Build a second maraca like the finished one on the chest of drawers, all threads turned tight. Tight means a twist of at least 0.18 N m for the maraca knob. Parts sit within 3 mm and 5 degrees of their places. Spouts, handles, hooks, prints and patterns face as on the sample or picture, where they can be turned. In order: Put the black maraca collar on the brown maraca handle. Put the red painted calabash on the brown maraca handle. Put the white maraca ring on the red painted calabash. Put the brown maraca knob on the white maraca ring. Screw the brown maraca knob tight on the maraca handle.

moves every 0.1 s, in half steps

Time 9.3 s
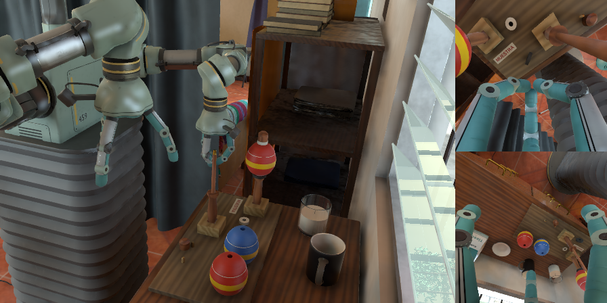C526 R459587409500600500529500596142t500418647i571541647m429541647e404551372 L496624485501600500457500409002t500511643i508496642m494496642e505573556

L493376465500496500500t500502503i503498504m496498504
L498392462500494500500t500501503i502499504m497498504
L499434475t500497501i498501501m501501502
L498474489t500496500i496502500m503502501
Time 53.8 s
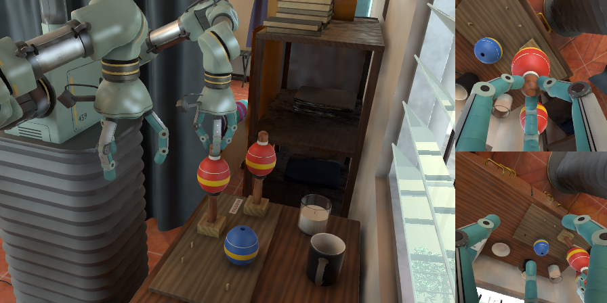C526 R459588410500600500529500596096t500444646i548528646m451528647e405552372 L497606466500600500414500551021t500518646i516490646m484491646e492539537

hold
hold
hold
Lt500493497i491507496m510504495
L497500502500490500500t500498499i497502499m504501499
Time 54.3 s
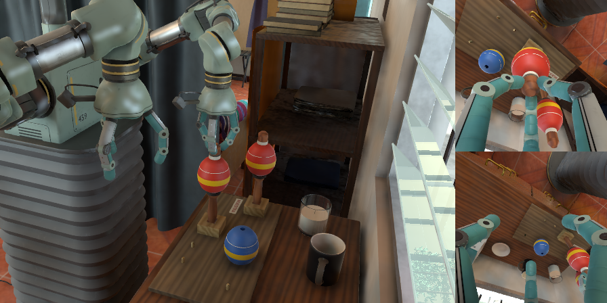C526 R459588410500600500529500596096t500444646i548528646m451528647e405552372 L497606466500600500424500565021t500518646i516490646m484491646e492539537

L497500502500452500500t500501500i501500500m499500500
L497500502500410500500t500502500i502499500m498499500
L498500504500382500500t500503500i502498500m497499500
L498498504500374500500t500504500i503497500m496499500
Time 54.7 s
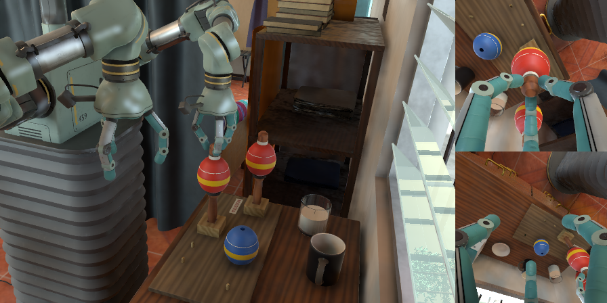C526 R459588410500600500529500596096t500444646i548528646m451528647e405552372 L497607466500600500403500523026t500520646i519490646m483490646e492539537

L498498504500374500500t500505500i503497500m496498500
L497496502500374500500i502498500m496498500
L497496502500372500500i502499500
L497496502500372500500
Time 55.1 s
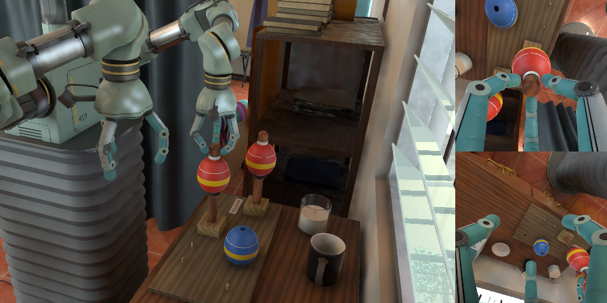C526 R459588410500600500529500596096t500444646i548528646m451528647e405552372 L497607466500600500416500445034t500525646i522487646m478488646e492539536

L498498504499372498500
L499498503499374498500
L499498503500374500500
L499498503500374500500
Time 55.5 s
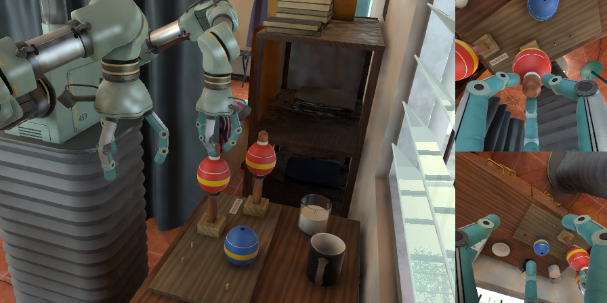C526 R459588410500600500529500596096t500444646i548528646m451528647e405552372 L497607466500600500483500401035t500525646i523487646m478487646e492539537

L498498504500372500500
L498498504500372500500
L498498504500372500500
L498498504500374500500
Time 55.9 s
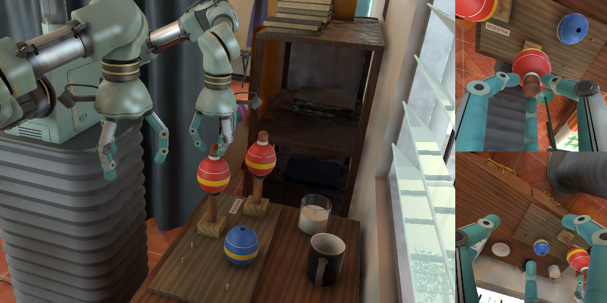C526 R459588410500600500529500596096t500444646i548528646m451528647e405552372 L497607466500600500561500421035t500525646i523487646m478487646e492539537

L498498504500374500500
L497498502500374500500
L497498502500372500500
L498496501500372500500
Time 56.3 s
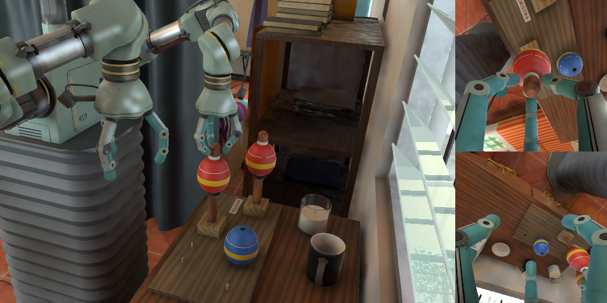C526 R459588410500600500529500596096t500444646i548528646m451528647e405552372 L497607466500600500600500490035t500525646i523487646m478487646e492540536

L499496503500372500500e496496493
L498498504500374500500
L498498504500374500500
L498498504500374500500
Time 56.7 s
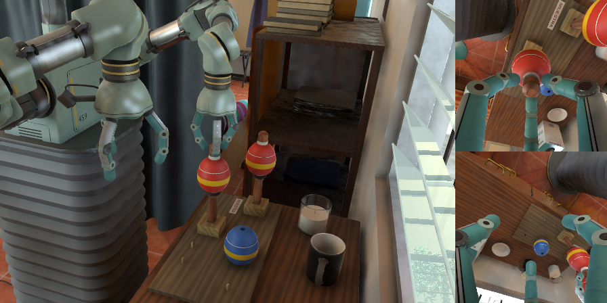C526 R459588410500600500529500596096t500444646i548528646m451528647e405552372 L497607466500600500575500566036t500525646i523487646m478487646e491539536

L499498503500372500500
L499498503500380500500
L498498504500418500500
L498498504500462500500
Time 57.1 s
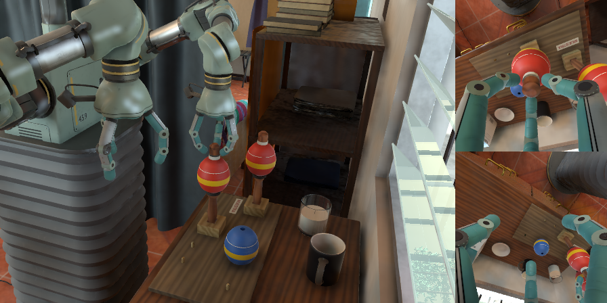C526 R459588410500600500529500596096t500444646i548528646m451528647e405552372 L497607466500600500512500599036t500525646i523487646m478487646e491539536

hold
hold
L498496504500500500500t500497500i497502500m503501500
L498498504t500493500i493504500m506503500
Lt500497500i496502499m504502499
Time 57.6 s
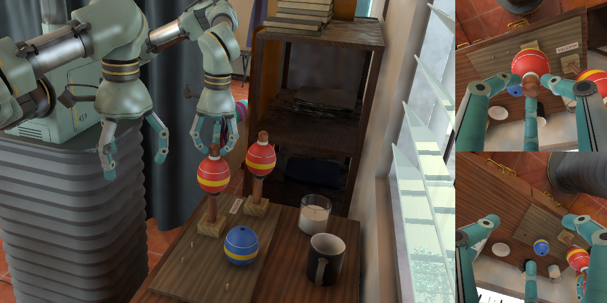C526 R459588410500600500529500596096t500444646i548528646m451528647e405552372 L497607466500600500507500600030t500522646i520488646m480488646e491538536

Lt500499500i499501500m502501500
Lt500496500i497502500m503502500
Lt500496501
Lt500496500m503502500
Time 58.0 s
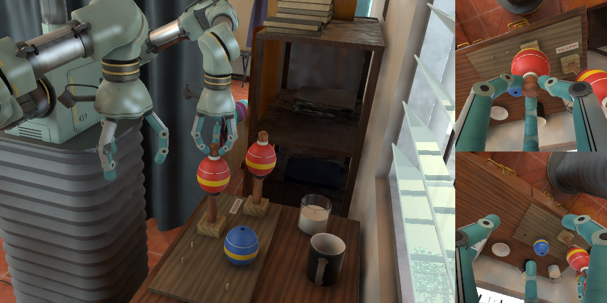C526 R459588410500600500529500596096t500444646i548528646m451528647e405552372 L497607466500600500508500600023t500519647i517490646m483490646e491538536

Lt500499499i498501499m502501499
Lt500495496i493504496m507504496
Lt500490495i488507493m512507493
L499498503500508500500t500489495i487507493m513507493
L498498504500546500500i488507494m512507494
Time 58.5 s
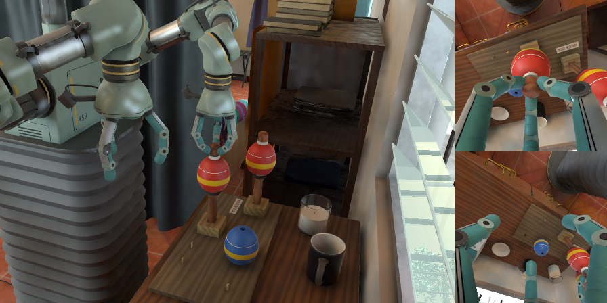C526 R459588410500600500529500596096t500444646i548528646m451528647e405552372 L497607466500600500511500599020t500518646i515491645m484491645e491539536

L498496504500590500500
L498496504500620500500t500491496
L499496503500628500500i489508494
L499496503500630500500
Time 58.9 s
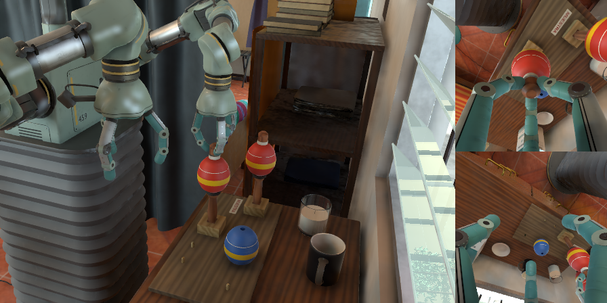C526 R459588410500600500529500596096t500444646i548528646m451528647e405552372 L497607466500600501576500566020t500518646i515490645m484491645e491539536

L498496504499630498500
L498498504497630499500
L498496504500630500500
L498496504500630500500
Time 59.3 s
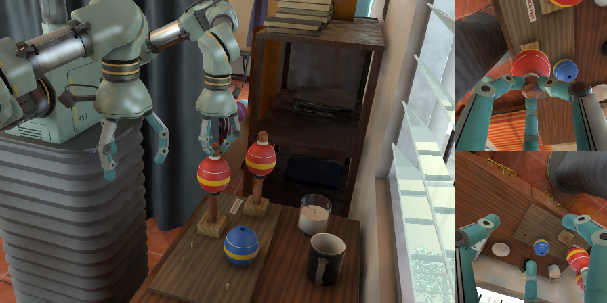C526 R459588410500600500529500596096t500444646i548528646m451528647e405552372 L497607466500600500599500488020t500518646i515491645m484491645e492539536

L497496502500630500500
L497498502500630500500
L498498504500630500500
L498496504500630500500
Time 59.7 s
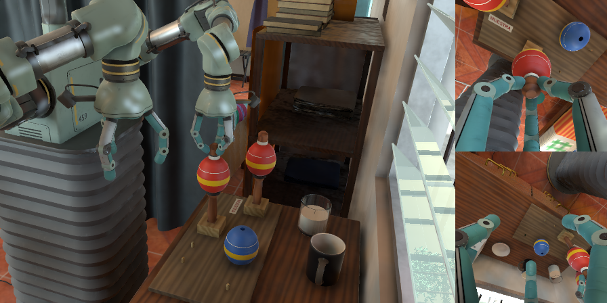C526 R459588410500600500529500596096t500444646i548528646m451528647e405552372 L497607466500600501557500418020t500518646i515491645m484491645e492539536

L498496504498630501500i490508495
L499498503498630501500
L499498503498630501500
L498498504499630498500
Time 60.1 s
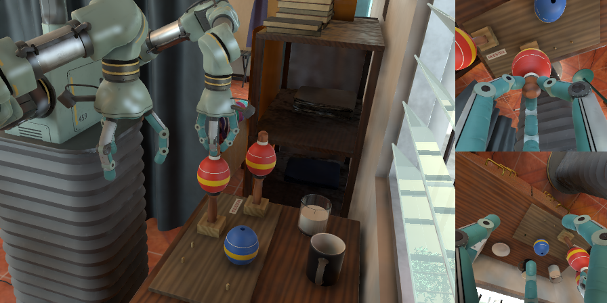C526 R459588410500600500529500596096t500444646i548528646m451528647e405552372 L497607466500600500478500403020t500518646i515491645m484491645e492539536

L498498504499630498500
L498496504500630500500
L498496504500630500500
L498498504500630500500
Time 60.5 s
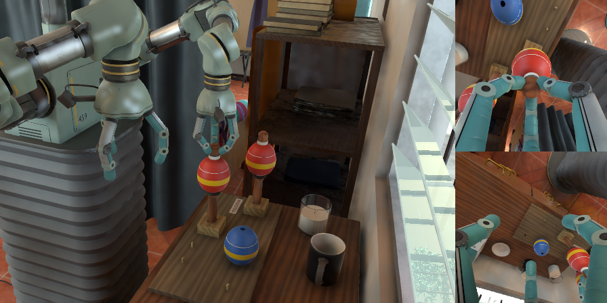C526 R459588410500600500529500596096t500444646i548528646m451528647e404552372 L497607466500600500413500452020t500518646i515491646m484491645e492539536

L498498504500630500500
L498498504500630500500
L497498502500630500500
L497498502500630500500
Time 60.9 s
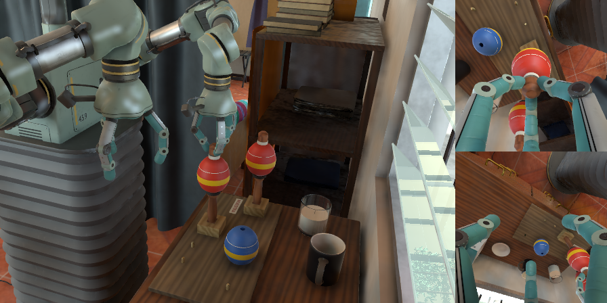C526 R459588410500600500529500596096t500444646i548528646m451528647e405552372 L497607466500600500405500533020t500518646i515491646m484491645e492539537

L499498503500622500500i490509494
L499496503500584500500
hold
hold
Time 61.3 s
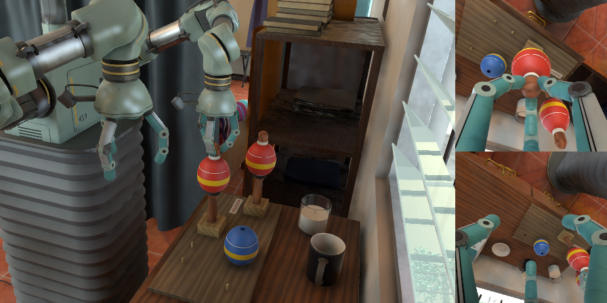C526 R459588410500600500529500596096t500444646i548528646m451528647e405552372 L497607466500600500431500572020t500518646i516491646m485491645e492539536

hold
L498496504500498500500t500492497i492506496m509505496
L498496504500490500500t500497499i497502499m503502499
L498496504500450500500t500501500i501500500m499500500
L498498504500408500500t500502500i502499500m498499500
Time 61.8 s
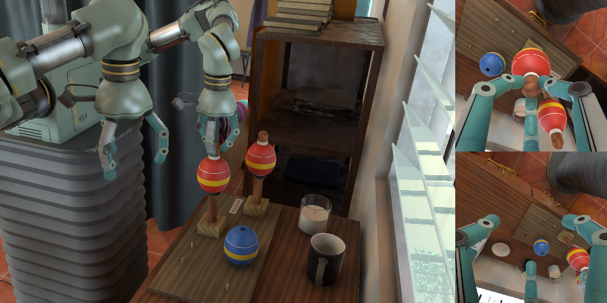C526 R459588410500600500529500596096t500444646i548528646m451528647e405552372 L497607466500600500424500564022t500519646i517491646m484491646e492539536

L498498504500380500500t500503500i503498500m497499500
L498498504500372500500t500504500i503498500m496498500
L498496504500370500500
L498496504500370500500t500503500i502498500
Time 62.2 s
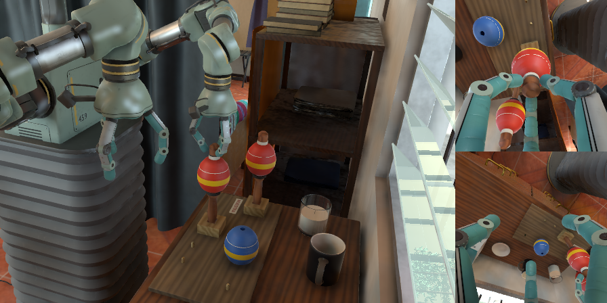C526 R459588410500600500529500596096t500444646i548528646m451528647e405552372 L497607466500600500400500490030t500523646i520489646m480489646e492539536

L499496503500372500500t500502500i502498500m498499500
L499498503500372500500
L498498504500372500500t500501500
L498498504499370498500
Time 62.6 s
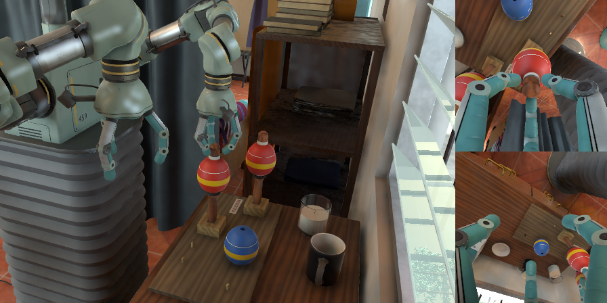C526 R459588410500600500529500596096t500444646i548528646m451528647e405552372 L497607466500600500440500420034t500525646i522487646m478488646e492539536

L498496504499370498500
L498496504500370500500m499499500
L497496502500372500500
L497498502500372500500
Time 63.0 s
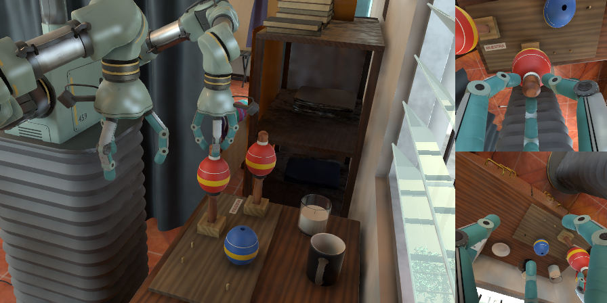C526 R459588410500600500529500596096t500444646i548528646m451528647e405552372 L497607466500600500519500402035t500526646i522487646m478487646e492539536

L498498501500370500500
L499498503500370500500
L498496504500370500500
L498496504500372500500
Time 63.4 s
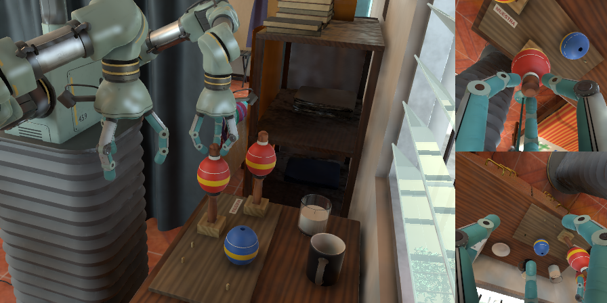C526 R459588410500600500529500596096t500444646i548528646m451528647e405552372 L497607466500600500586500448035t500526646i522487646m477487646e492539536

L498496504500372500500
L499498503500370500500
L498498504500370500500
L498498504500370500500e496496493
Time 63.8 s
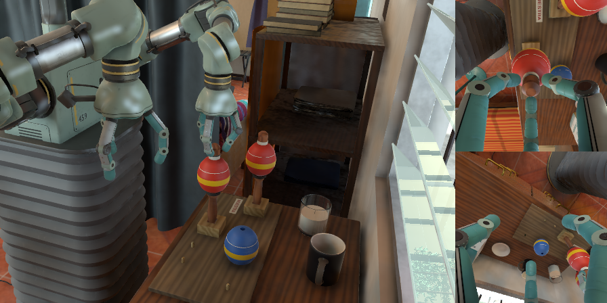C526 R459588410500600500529500596096t500444646i548528646m451528647e405552372 L497607466500600500596500529035t500526646i522487646m477487646e492539536

L498496504500372500500
L498496504500372500500
L498496504500370500500
L500498504500378500500
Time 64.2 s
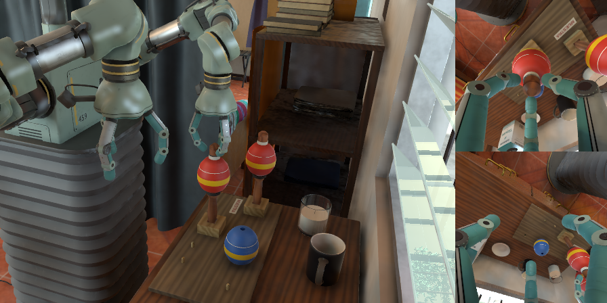C526 R459588410500600500529500596096t500444646i548528646m451528647e404552372 L497606466500600500544500590035t500526646i522487646m477487646e491538536

L500498504500416500500
hold
L498498504500490500500
hold
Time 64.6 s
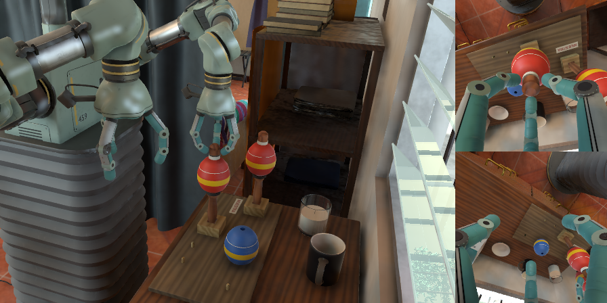C526 R459588410500600500529500596096t500444646i548528646m451528647e405552372 L497607466500600500508500600035t500526646i522487646m477487646e491538536

hold
Lt500496500i497502500m502501500
Lt500495500i492505500m509505500
Li495503500
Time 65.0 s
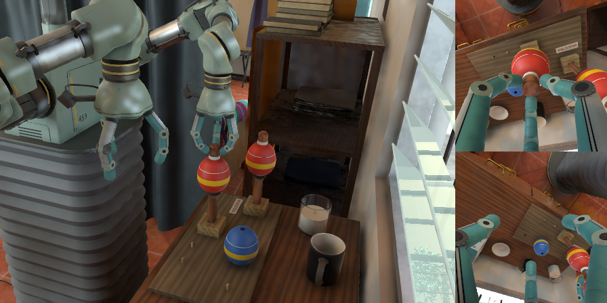C526 R459588410500600500529500596096t500444646i548528646m451528647e405552372 L497607466500600500508500600027t500522646i518490646m481489646e491538536

Lt500495500i496502500m503502500
Lt500495500i500499500
Lt500499499i497501499m503502499
Lt500496497i492505496m510506496
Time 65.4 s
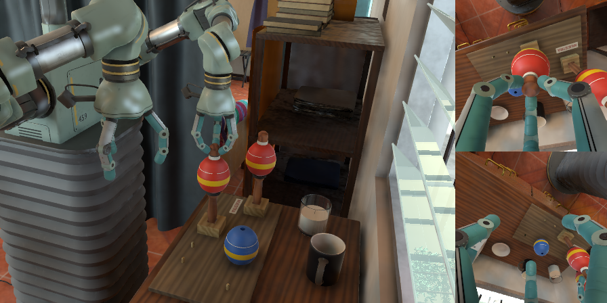C526 R459588410500600500529500596096t500444646i548528646m451528647e405552372 L497607466500600500508500600024t500520647i517490647m483490647e491538536

Lt500493496i487509493m515508493
L498500504500508500500t500490496i486508493m515508493
L498498504500546500500m514507493
L498498504500590500500
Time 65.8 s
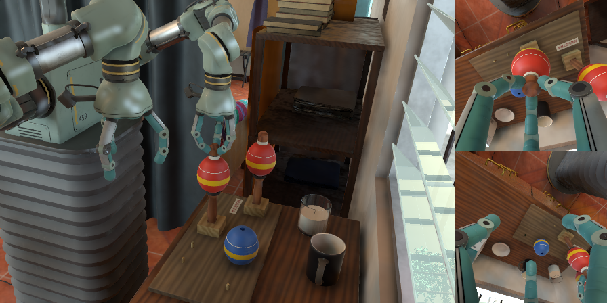C526 R459588410500600500529500596096t500444646i548528646m451528647e405552372 L497607466500600500525500597021t500519646i516491646m484492646e491538536

L499498503500620500500m514506493
L498498501500628500500
L497498502500630500500
L498498504500630500500
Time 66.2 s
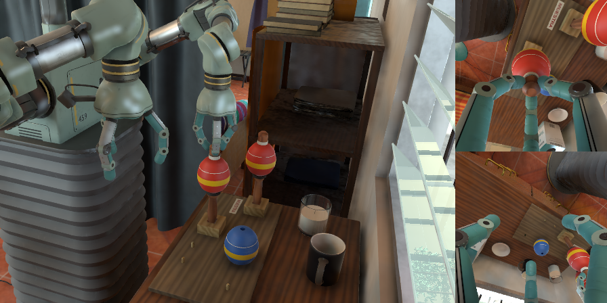C526 R459588410500600500529500596096t500444646i548528646m451528647e405552372 L497607466500600501588500548021t500519646i516491646m484491646e491538536

L498498504500630500500
L499498503498630501500
L498498504498630501500
L498498504500630500500
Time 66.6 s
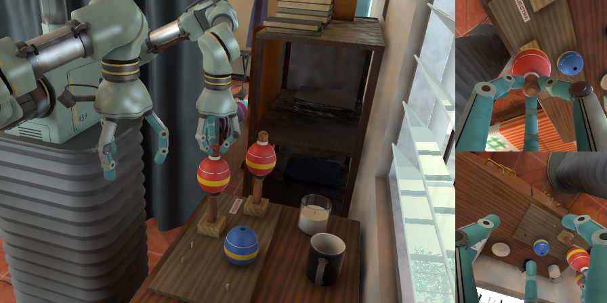C526 R459588410500600500529500596096t500444646i548528646m451528647e405552372 L497607466500600500594500467021t500519646i516491646m484491646e491539536

L498498504499630498500
L499498503500630500500
L499498503500630500500
L498498504500630500500
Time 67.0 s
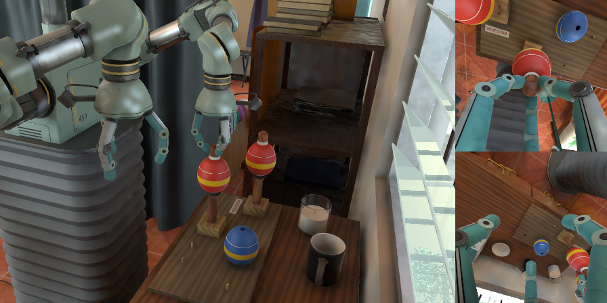C526 R459588410500600500529500596096t500444646i548528646m451528647e405552372 L497607466500600500539500408021t500519646i516491646m484491646e491539536

L498498504498630501500
L498498504498630501500
L498498504500630500500
L498498504500630500500
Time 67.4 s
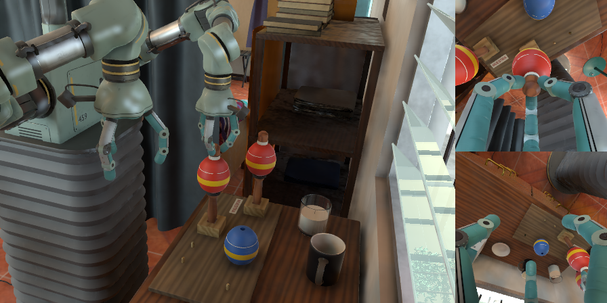C526 R459588410500600500529500596096t500444646i548528646m451528647e405552372 L497607466500600500458500409021t500519646i516491646m484491646e492539537

L497498502500630500500
L498498501500630500500
L498498501500630500500
L498498504500630500500m515505493
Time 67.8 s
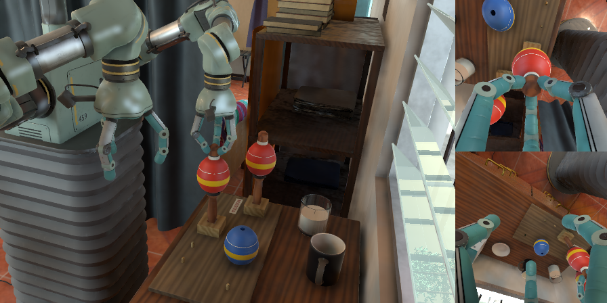C526 R459588410500600500529500596096t500444646i548528646m451528647e405552372 L497607466500600500404500471021t500519646i516491646m484491646e492539536

L498498504498630501500
L498498504498630501500
L499498503500630500500
L498498504500622500500
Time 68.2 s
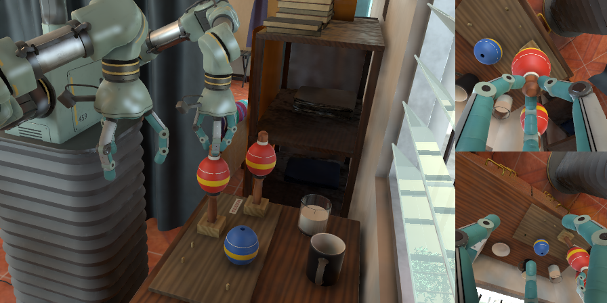C526 R459588410500600500529500596096t500444646i548528646m451528647e405552372 L497607466500600500414500552021t500519646i516491646m485491646e492539536

L498498504500584500500
hold
Lt500495498i490504496m510503496
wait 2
Lt500497499i495502498m506502498
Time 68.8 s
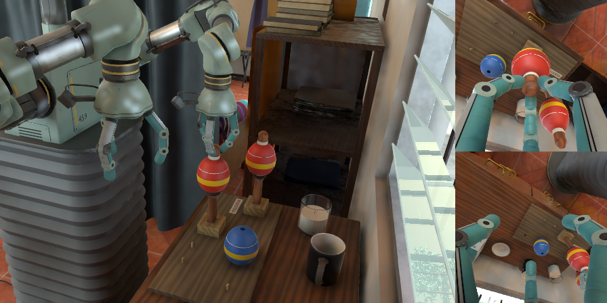C526 R459588410500600500529500596096t500444646i548528646m451528647e405552372 L497607466499600500431499572021t500519646i516491646m485490646e492539536

L499498503500490500500t500499500i500501500m500501500
L499498503500450500500t500502500i501500500m499500500
L498498504500408500500t500503500i502499500m498499500
L498498504499380498500t500504499i503498499m497498499
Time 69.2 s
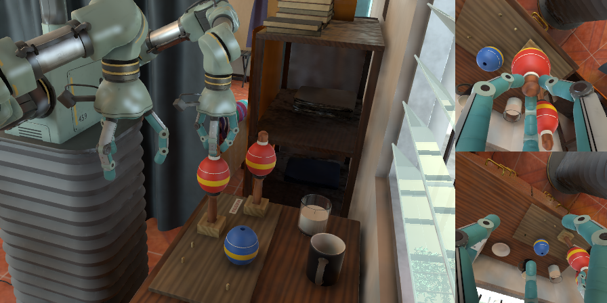C526 R459588410500600500529500596096t500444646i548528646m451528647e405552372 L497607466499600500414499550025t500521646i518491647m483490647e492539536

L498498504499372498500t500505500i504497500m495497500
L498498504500370500500t500503500
L498498504500370500500
L498498504500370500500t500501500i501499500
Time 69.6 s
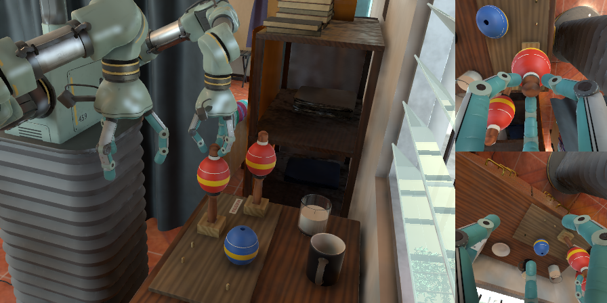C526 R459588410500600500529500596096t500444646i548528646m451528647e405552372 L497607466500600500405500470034t500525646i522488647m479487647e492539536

L497496502500370500500i501499500m499500500
L497496502500372500500
L498496504500372500500
L498498504499370498500
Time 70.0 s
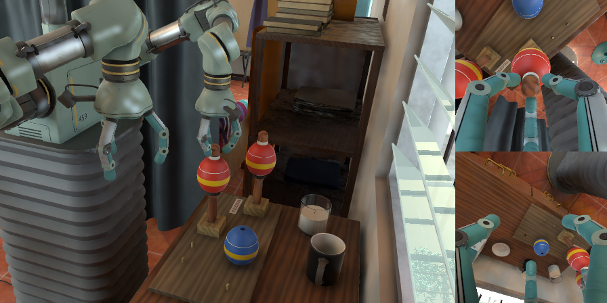C526 R459588410500600500529500596096t500444646i548528646m451528647e405552372 L497607466500600500458500409036t500526646i522487647m478487647e492539536

L498498504499370498500
L498498504500370500500
L499496503500370500500
L499498503500370500500
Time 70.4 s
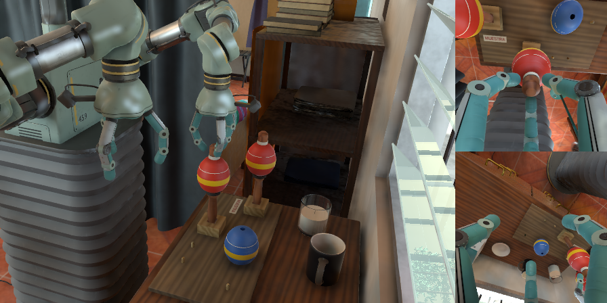C526 R459588410500600500529500596096t500444646i548528646m451528647e405552372 L497607466500600500539500408036t500526646i522487647m478487647e492539537

L498498504500372500500
L498498504500372500500
L498496504500370500500
L498496504500370500500
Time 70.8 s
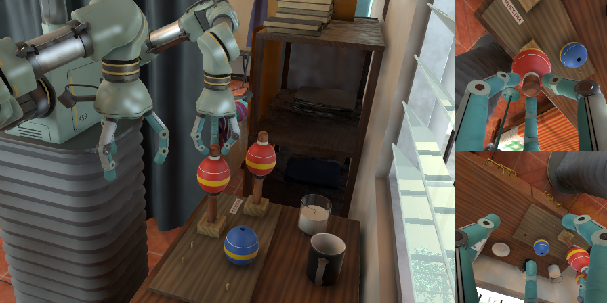C526 R459588410500600500529500596096t500444646i548528646m451528647e405552372 L497607466500600500594500467036t500526646i522487647m478487647e492539536

L498498504500370500500e496496493
L498498504500370500500
L497498502500370500500
L498496504500372500500
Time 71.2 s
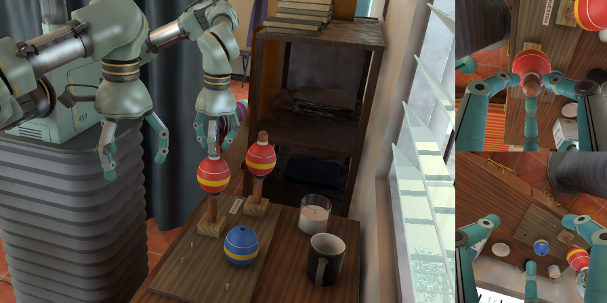C526 R459588410500600500529500596096t500444646i548528646m451528647e405552372 L497607466500600500588500548036t500526646i522487647m478487647e491538536

L498498504500372500500
L499498503500370500500
L498498504500378500500
L498498504500416500500
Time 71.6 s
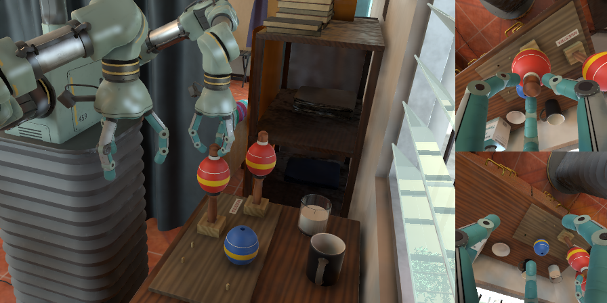C526 R459588410500600500529500596096t500444646i548528646m451528647e405552372 L497607466500600500524500597036t500526646i522487647m478487647e491538536

hold
hold
hold
L499498503500500500500t500497501i496502500m504502500
